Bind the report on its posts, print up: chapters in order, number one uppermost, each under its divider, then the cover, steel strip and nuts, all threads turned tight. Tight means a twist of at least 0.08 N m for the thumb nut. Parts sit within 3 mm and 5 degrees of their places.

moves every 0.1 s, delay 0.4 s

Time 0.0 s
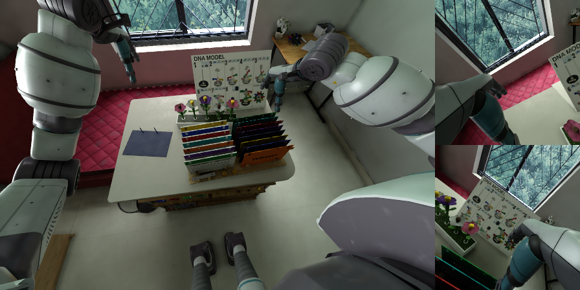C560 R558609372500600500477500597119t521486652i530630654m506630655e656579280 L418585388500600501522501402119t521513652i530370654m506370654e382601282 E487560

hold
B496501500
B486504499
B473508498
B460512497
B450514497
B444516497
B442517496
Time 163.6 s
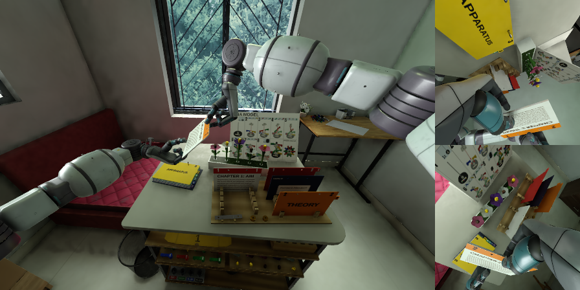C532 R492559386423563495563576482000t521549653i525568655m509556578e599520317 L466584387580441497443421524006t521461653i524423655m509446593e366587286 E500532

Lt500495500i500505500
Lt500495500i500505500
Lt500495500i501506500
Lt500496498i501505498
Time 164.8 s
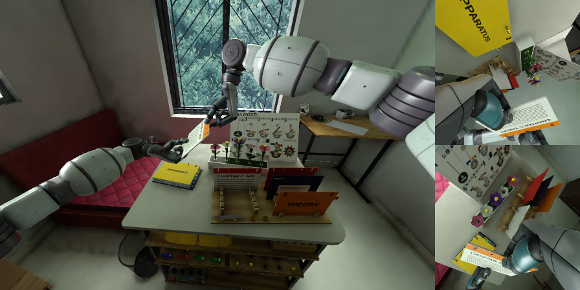C532 R492559386423563495563576482000t522549653i525568655m509556578e599520317 L467583387580441497443421524000t522450652i526433655m509446588e366587287 E500532

Rt500497500i499503500 Lm500500496
hold
hold
Lm500499498
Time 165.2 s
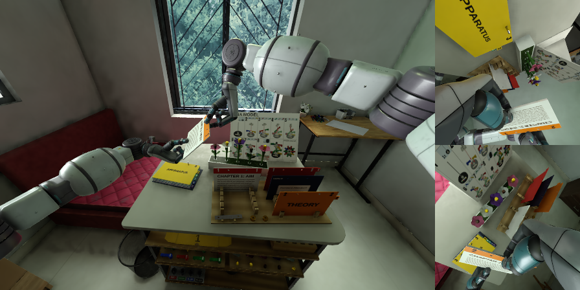C532 R492559386422563495563576482000t521547653i525570655m509556578e599520317 L467583387580441497443421524000t522450652i526433655m509446583e366587287 E500532

hold
R504497500
R508493500 L500500499
R514489501501498499500 L498501497498497502500
R517488501503496497500 L494503495496493504500
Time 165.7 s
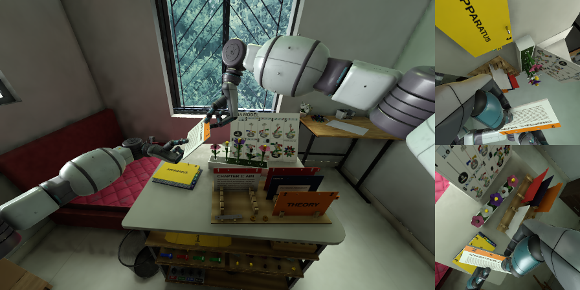C532 R492559386422563495563576482000t521544653i524572655m509556578e599520317 L467583387581441497443421524000t522450652i526433654m509445579e366587287 E500532

R514490500507491493500t500499500m500498504e503486495 L488506491494488508500
R508496499511486490500m500499504e498483497 L484509487491483511500t504480493
R502500499514481487500m500499509 L481510485489480513500
R500504499516479484500m500500506 L481510485488478515500
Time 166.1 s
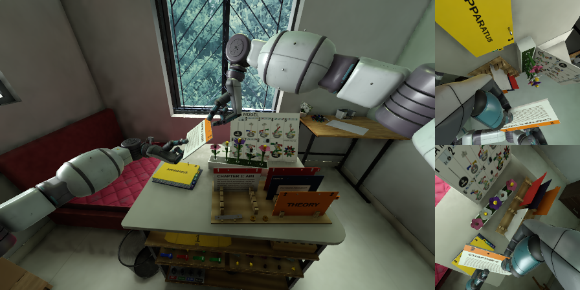C532 R497555386423564494564575484000t521544653i524572655m509556578e601519316 L466583386582442501444421523000t522450652i526433654m509445578e365586285 E500532

R500506498517478483500m500500503 L483511485488478516500
R500506498517478484500m500500503 L484510485489479515500e474457471
R500505498516480486500 L486509487490481513500
R499506498514482487500m500500503e500488496 L487508488490482512500
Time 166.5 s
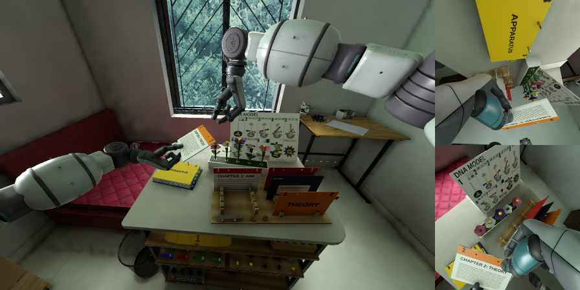C532 R501554386437577490576564513000t521543653i524573655m509554586e601513315 L460589383586459530452415521000t522451653i526433654m509445578e351579271 E500532

R499506498512482489500m500500504 L488508489490483512500
R499505499510482491500 L489507491491484511500
R501506499508482491500 L490507492491485510500
R501506499506481492500 L490508492491485511500
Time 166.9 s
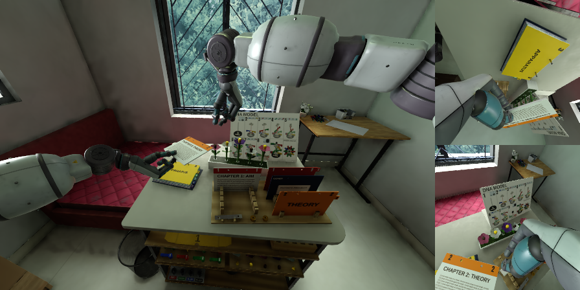C532 R502558386459591494577539550000t521543653i524573655m509554590e600508314 L453594378578483561464409522000t522451653i526433654m509445578e339562258 E500532

R501506499505479493500e509498495 L490508491491484511500
R501506499504477493500 L490509491490483511500e502501505
R501507498504474492500 L489511492490482512500t505479492i502520492e504505510
R501510498505472491500 L489515493491483512500e506504514
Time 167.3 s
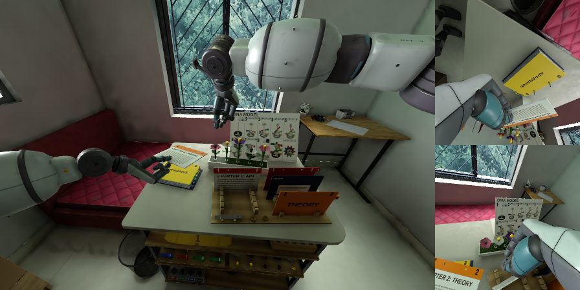C532 R502560385474597497564519575000t521543653i524573655m509554593e601506312 L447598374562504578473407526000t522451653i526433654m509445578e336550254 E500532

R502512499505473491500 L493520495493487509500
R501517499504476492500 L495527497495491505500
R500527499503483495500 L498530499
R500535499502489497500e506517502 L499528500
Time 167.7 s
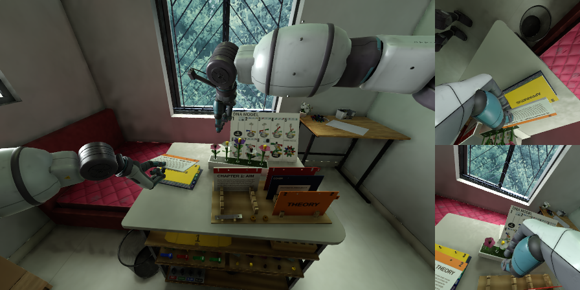C532 R503563384488599496533507594000t521543653i524573655m509554593e605505310 L442603371539523589481407533000t522451653i525433654m509445578e337548256 E500532

R500540500e504517503 L499520499
R500540500500499500500e500518505 L500511499
R500531499e500515504 L500505500
R500518500e500508502
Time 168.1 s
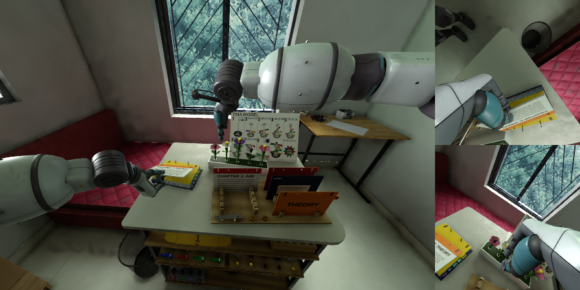C532 R504573384499600500503500600000t521543653i524573655m509554593e610510309 L439615370527531591483408536000t522451653i525433655m509445578e339552260 E500532

R500507500
R500502500
hold
hold
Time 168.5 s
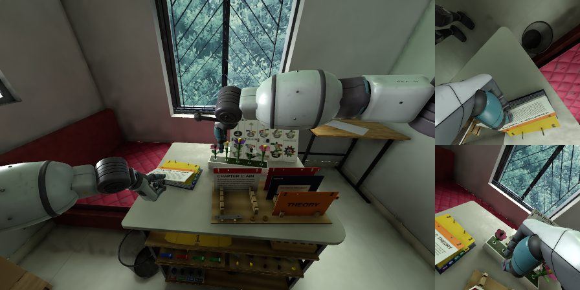C532 R504588384500600500500500600000t521543653i524573655m509554593e610517311 L439620369527531591483408536000t522451653i525433655m509445578e339554261 E500532

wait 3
R508500495500501500500t500498500i500502500 L501497503502501501500
R517500489501502500500 L501493508505502501500
R531501482501503500500 L503490514507503501500
R542501475501504500500e537500476 L503490518507504502500e502497506
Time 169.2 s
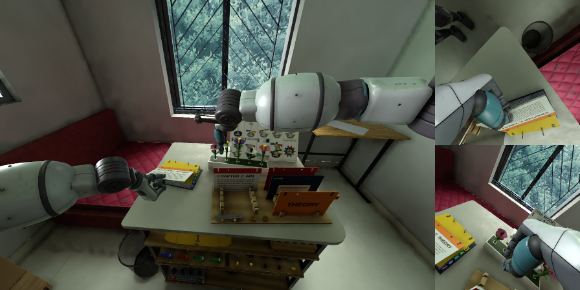C532 R504589384500600500500500600000t521543653i524573655m509554593e610518311 L439620370527531591483408536000t522451653i525433655m509445578e339554261 E500532

R548502471502505500500e542500470 L505494521505503501500e506498512
R550502470502505500500e543502466 L505499522e508502515
R551503470501505499500e543505463 L504505517501500500500e507504513
R551502470501505499500e542507460 L503508510
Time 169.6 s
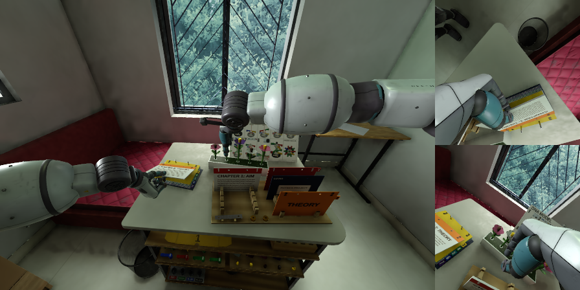C532 R512589379500600501503499600002t521542653i524574655m509554593e618519307 L440617373530526592486406531000t522451653i525433655m509445578e340554261 E500532

R551502469501505499500e539508458 L501509504
R551501468501505499500e537509455 L500509500
R551502468501505499500e537512451 L500510499
R551503469501506500500e534513448 L500509500
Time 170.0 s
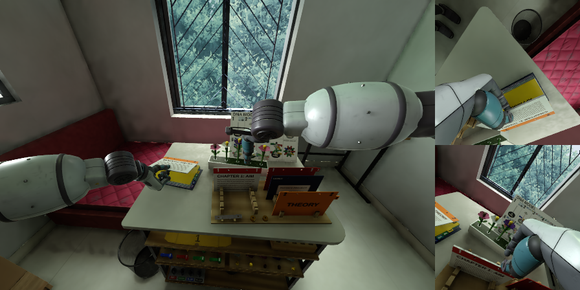C532 R533590367500600505510495599003t521542653i524574655m509554593e636520292 L442616382532522592487405527000t522451653i525433655m509445578e342554267 E500532

R551503470501506500500 L500507501
R550503471501505499500 L500506501
R544505474501504499500
R535508479501504499500 L500501500
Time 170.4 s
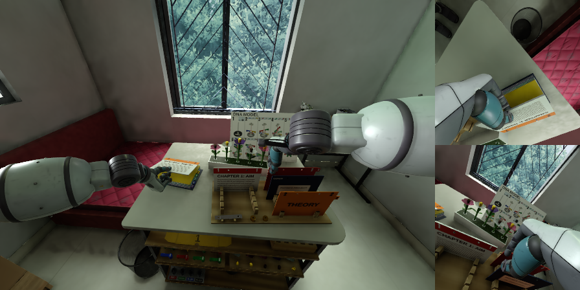C532 R555591353501600508518492598003t521541653i524574655m509554593e654524271 L442621383532522592487404527000t522451653i525433655m509445578e343556268 E500532

R521511487
R510511494
R503507498
R501503500
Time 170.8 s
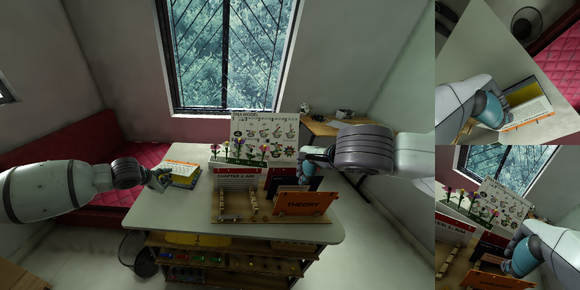C532 R576592341502599510525490596003t521541653i524574655m509554593e666533247 L442623383532521592487404527000t522451653i525433655m509445578e344557269 E500532

R500501500
hold
hold
hold
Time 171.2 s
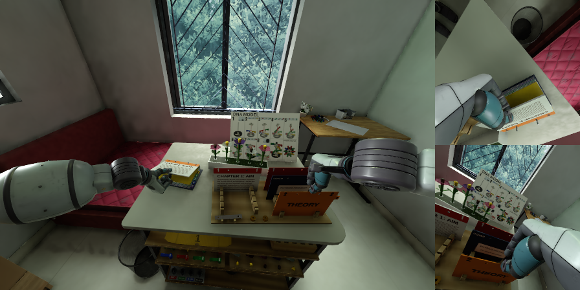C532 R582596337503599511527489596003t521541653i524574655m509554593e669536238 L442623383532522592487404527000t522451653i525433655m509445578e344557269 E500532

hold
R500503500 L500502500
R500507499 L500504500
R500511498 L500505500
R500513498 L500505500
R500512499e500499501 Le500501500
R500509500
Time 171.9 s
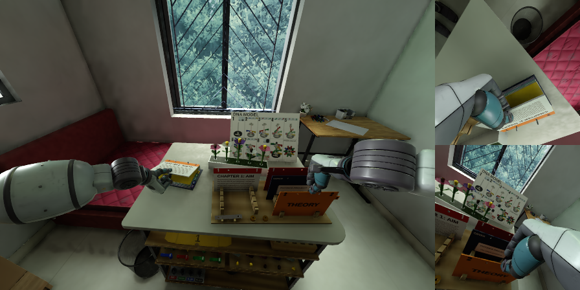C532 R582597337503599510527489596003t521541653i524574655m509554593e669537239 L442623383532522592487404527000t522451653i525433655m509445578e344557269 E500532

hold
R500502500t500503500i500498500 Lt503484494i502515494
Rt500506500i500495500 L501500501t501495498i501505498
Rt500506500 Lt500501500i501500500
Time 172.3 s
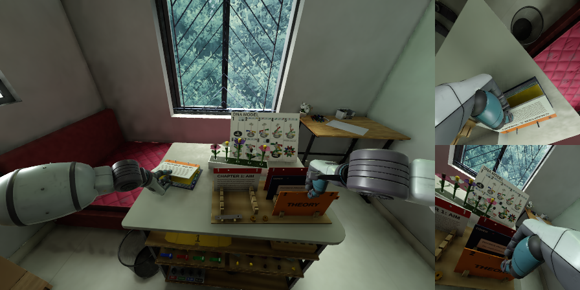C532 R582602336503599510527489596003t521541653i524574655m509554593e669537239 L442625383532522592487404527000t522451653i525433655m509445578e344558269 E500532

Rt501506500i501494500 Li500499500
Rt500505500i500495500 Lt501500500
Rt500502499i500498499 Lt501501500i500499500
Rt500507497i501493497m500500498 Lt501503500i500498500
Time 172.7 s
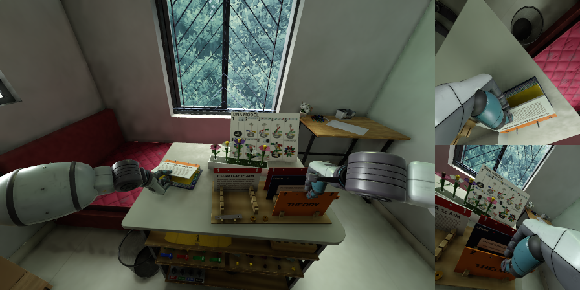C532 R582603336503599510527489596000t521544654i524572655m509554593e669537239 L442625383532522592487404527000t522451653i525432655m509445578e344558269 E500532

Rt501513495i502488495m500499496 Lt500504500i499496500
Rt502515495i503485495 Li499496499
Rm500500496 Lt500501500
Rm500500496
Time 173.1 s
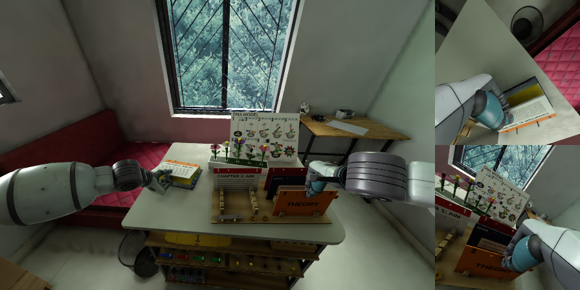C532 R582603336503599510527489596000t521549654i524568656m509554593e669537239 L442625383532521592487404527000t522453653i525430655m509445578e344558269 E500532

R500496500m500500496 L499500498498500500500
R500490500m500500496 L499500496496500501500
R500479500 L498501493494500502500i500501500
R500469500m500500496 L498501491491500502500
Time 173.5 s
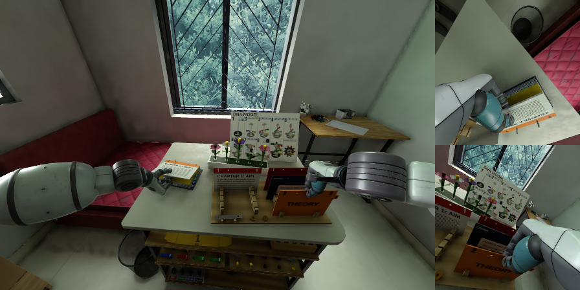C532 R582603336503599510527489596000t521551653i526567655m509554589e669537239 L443625383532521592487404527001t522457653i524426654m509445578e344558269 E500532

R500458499 L497501490490500503500
R500449500m500501497 L497500490490500503500t500504500i500499501m500500502
R500444500e499483499 L498500491491500502500t499505500i499497501m500504505
R499443501 L499498494493500502500i499497500m500501509
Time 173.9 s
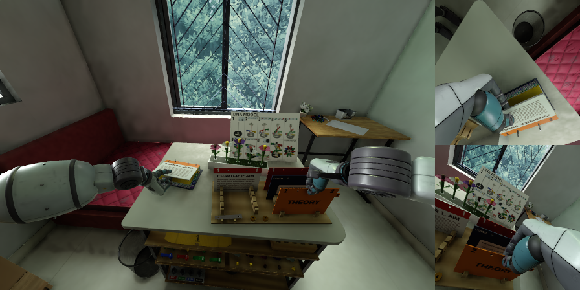C532 R582599336503599510527489596000t521551653i526566655m509554584e669536238 L442626382531527591489406532001t522456653i524425654m509445578e344557269 E500532

R495445503499502501500m500501499 L499491497496500501500m500500506e501491503
R490453506497505503500e491483523 L500482499m500500504
R479467513494509505500 L501474501501502498500m500500503
R467482521492514507500 L502470502502505495500m500500503
